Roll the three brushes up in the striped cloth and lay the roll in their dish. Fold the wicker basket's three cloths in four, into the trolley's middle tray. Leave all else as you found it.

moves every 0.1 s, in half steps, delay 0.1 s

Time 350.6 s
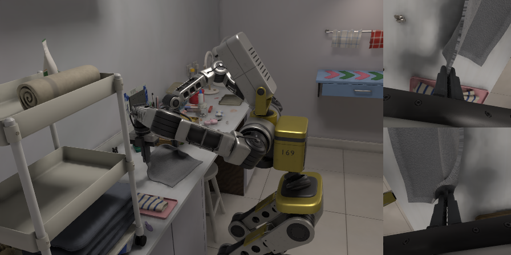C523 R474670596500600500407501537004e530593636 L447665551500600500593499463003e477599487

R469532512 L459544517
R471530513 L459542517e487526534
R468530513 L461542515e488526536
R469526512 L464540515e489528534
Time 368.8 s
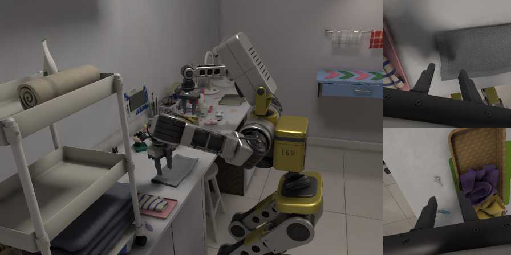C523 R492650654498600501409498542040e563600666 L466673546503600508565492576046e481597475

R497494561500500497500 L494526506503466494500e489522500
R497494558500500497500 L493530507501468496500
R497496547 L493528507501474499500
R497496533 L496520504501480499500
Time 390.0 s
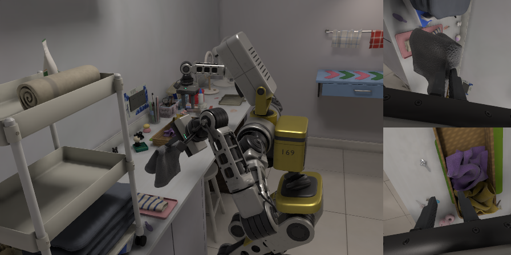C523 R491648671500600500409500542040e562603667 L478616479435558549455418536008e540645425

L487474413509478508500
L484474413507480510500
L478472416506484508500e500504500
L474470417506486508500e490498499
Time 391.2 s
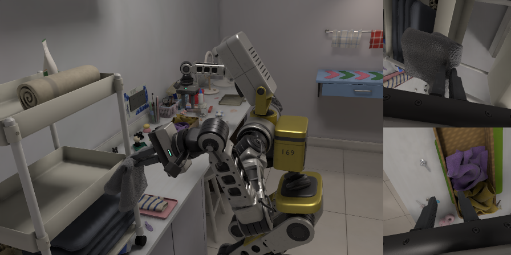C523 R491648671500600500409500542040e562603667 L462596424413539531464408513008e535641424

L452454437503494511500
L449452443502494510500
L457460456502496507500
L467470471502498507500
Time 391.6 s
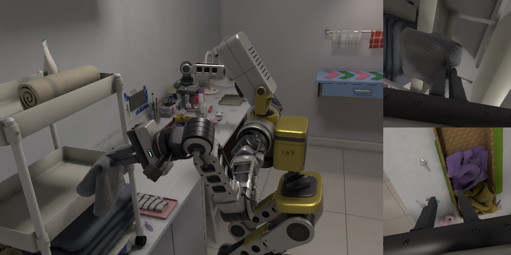C523 R491648671500600500409500542040e562603667 L452587410410532529469405510008e523630426

L483482483
hold
L500498500500498500500
hold
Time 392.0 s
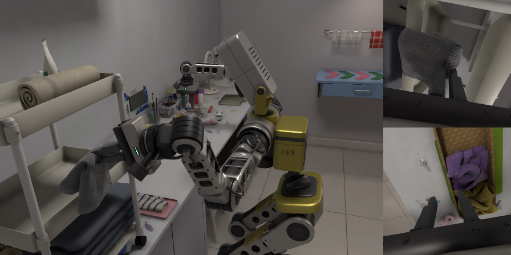C523 R491648671500600500409500542040e562603667 L447583406409530528472405509008e516625429

L500498500501500501500
hold
hold
hold
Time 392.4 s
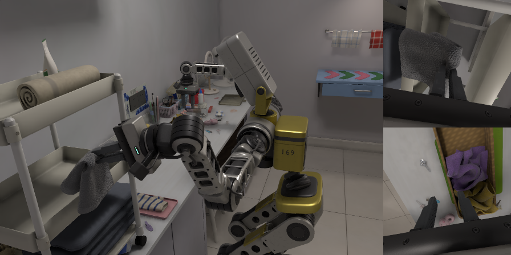C523 R491648671500600500409500542040e562603667 L447583406409530528471405508008e516625429

L500500500
hold
hold
hold
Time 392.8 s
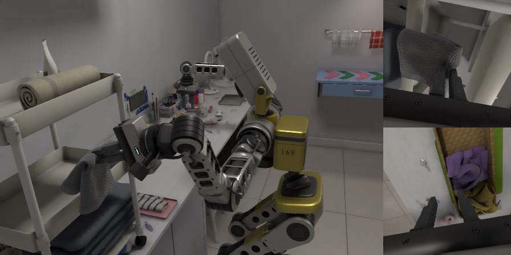C523 R491648671500600500409500542040e562603667 L447583406409530528472405508008e516625429

hold
hold
hold
hold
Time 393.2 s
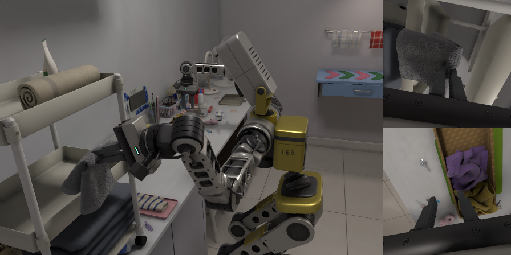C523 R491648671500600500409500542040e562603667 L447583406409530528471405508008e516625429

hold
hold
hold
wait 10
L490494504502500504500
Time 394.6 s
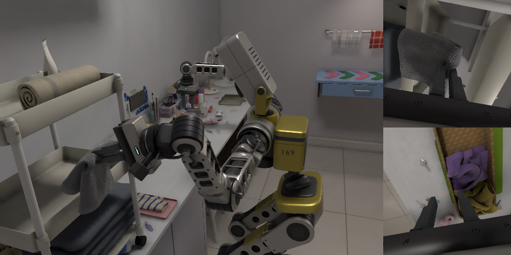C523 R491648671500600500409500542040e562603667 L447583406409530528472405508008e516625429

L479490510
L466490515503502506500
L457492519502502507500
L454494519502500507500
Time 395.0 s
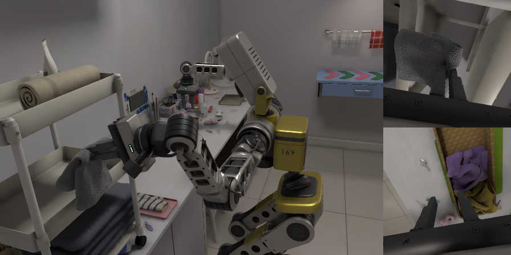C523 R491648671500600500409500542040e562602667 L443582408408527529474404508008e515625429

L454496519502500507500
L455502518503502506500
L455510518503502506500
L454518519502500507500
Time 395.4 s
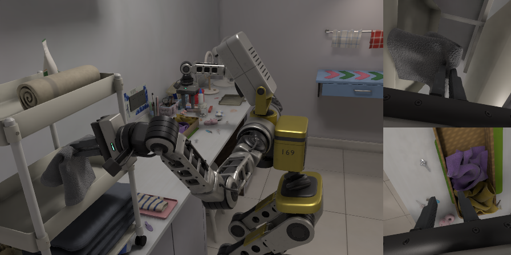C523 R491648671500600500409500542040e562603667 L433581412407523530478403507008e514625430

L454522519503500506500
L452522518
L452522518
L451522520
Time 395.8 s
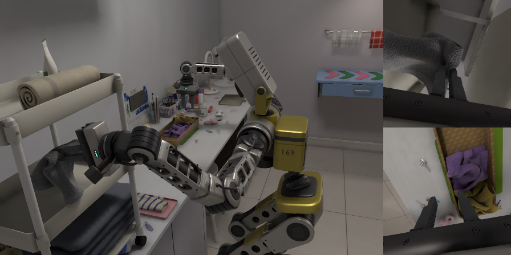C523 R491648671500600500409500542040e562603667 L422586416407520530481402505008e515626429

L451522520499500501500
L451518520
L451514520
L450510521
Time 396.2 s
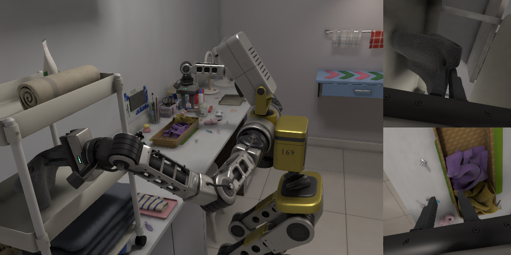C523 R491648671500600500409500542040e562603667 L411591421407520531481402506008e511626431

L447506521e467484521
L445504522500500500500
L447500521500500500500
L455502518500500497500
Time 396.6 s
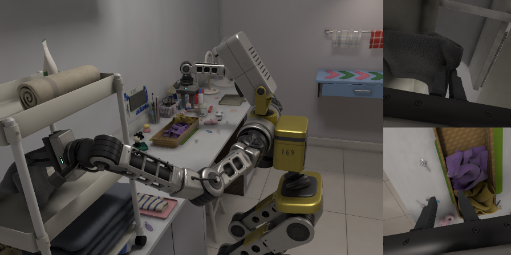C523 R491648671500600500409500542040e562602667 L400592425407520531481402506008e503623435

L468500513
L483498506
hold
hold
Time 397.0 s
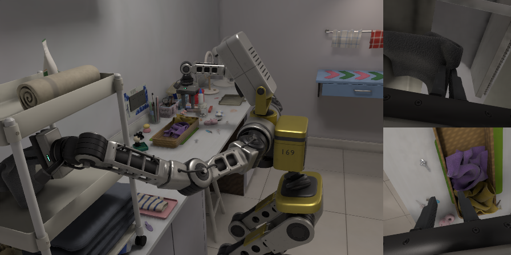C523 R491648671500600500409500542040e562602667 L392593428407521531480402506008e497619441

hold
hold
hold
hold
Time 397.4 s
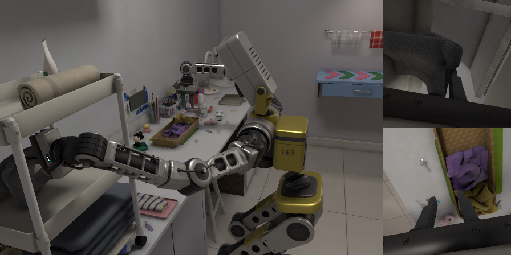C523 R491648671500600500409500542040e562602667 L392593428407521531480402506008e497619441

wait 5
L506500497499500499500
L513502495497498494500
L521500492497498492500
L524500490497500489500
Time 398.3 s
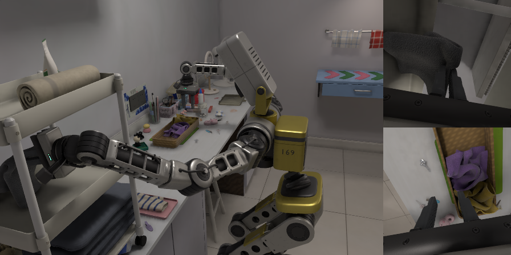C523 R491648671500600500409500542040e562602667 L394593428408525530477403508008e497619440

L524500490495502487500
L525502491494500486500
L527504489494500486500
L525506488495500485500
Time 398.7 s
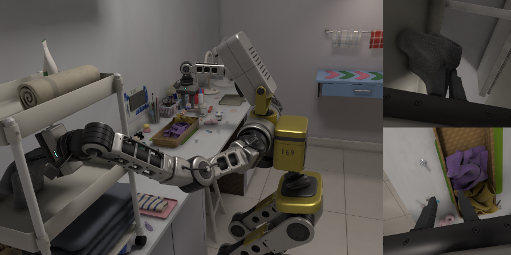C523 R491648671500600500409500542040e562602667 L400593425411534529468406511008e498617440

L524510490495500482500
L524514492494500480500
L524518492494500480500
L522520491494500480500
